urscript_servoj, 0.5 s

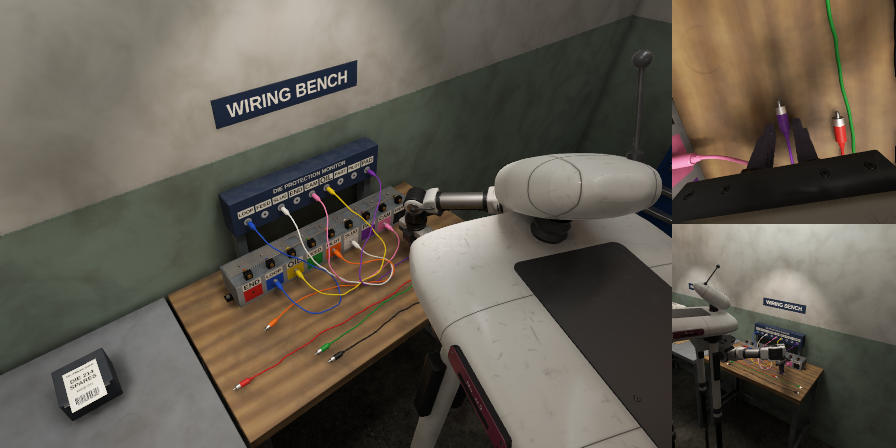R joints 60 104 -104 114 -91 77 120, 702 -78 888, 6 -15 -99, -92 -39 0, 24. Torso joints 656. Base. Camera -212 439 1872, 73 -19 -65, -26 -97 -1
servoj([1.0526, 1.8082, -1.8078, 1.9890, -1.5915, 1.3457, 2.0968])
rq_move(198)
set_torso([0.656])
set_base([0.000, 0.000, 0.0000])

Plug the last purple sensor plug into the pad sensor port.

servoj([1.0485, 1.7953, -1.8264, 1.9843, -1.6118, 1.3342, 2.1005])
set_base([0.000, 0.000, -0.0002])
